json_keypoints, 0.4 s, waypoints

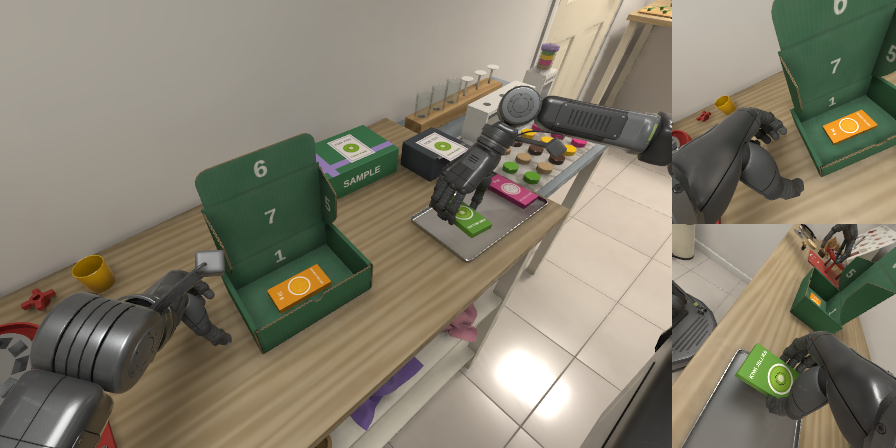R 437 -314 74, 0 0 -100, 13 99 0, 50, tips 15 13 125, 21 78 125, 4 78 125, -13 78 122, -28 90 109. L 503 198 139, -4 -34 -94, -100 9 1, 69, tips 15 -5 124, 21 -89 125, 4 -89 125, -12 -89 121, -27 -87 110. Base. Camera 167 219 585, 57 -43 -70, -63 -77 -4
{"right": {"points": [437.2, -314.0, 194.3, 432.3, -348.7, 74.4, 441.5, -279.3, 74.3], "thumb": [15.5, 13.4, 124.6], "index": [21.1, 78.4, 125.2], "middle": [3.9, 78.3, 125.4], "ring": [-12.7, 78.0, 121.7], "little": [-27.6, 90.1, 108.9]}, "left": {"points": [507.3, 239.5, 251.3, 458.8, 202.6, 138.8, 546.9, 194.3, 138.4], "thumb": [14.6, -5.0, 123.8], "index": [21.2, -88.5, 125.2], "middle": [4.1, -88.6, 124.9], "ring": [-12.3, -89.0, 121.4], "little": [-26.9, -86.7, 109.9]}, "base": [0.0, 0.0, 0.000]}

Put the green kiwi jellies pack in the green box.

{"right": {"points": [437.5, -306.0, 207.5, 425.1, -330.8, 87.5, 449.7, -281.0, 87.5], "thumb": [15.4, 27.0, 123.3], "index": [21.0, 70.8, 124.4], "middle": [4.0, 74.6, 124.8], "ring": [-12.5, 76.7, 121.5], "little": [-27.5, 90.3, 109.0]}, "left": {"points": [507.5, 239.3, 251.1, 458.9, 202.5, 138.7, 547.0, 194.1, 138.1], "thumb": [15.2, -4.5, 123.7], "index": [21.3, -88.7, 125.1], "middle": [4.0, -88.5, 125.0], "ring": [-12.3, -89.6, 121.3], "little": [-27.6, -90.0, 109.3]}}
